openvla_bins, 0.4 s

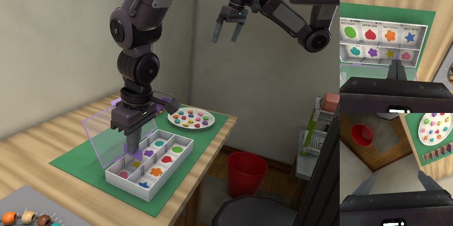R 224 -301 906, -21 79 58, -79 21 -58, 110. L -90 85 548, -13 87 48, -49 36 -79, 1. Camera 1169, 3 -91 -42

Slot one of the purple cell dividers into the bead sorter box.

128 128 128 128 128 128 255 127 129 127 128 128 128 0
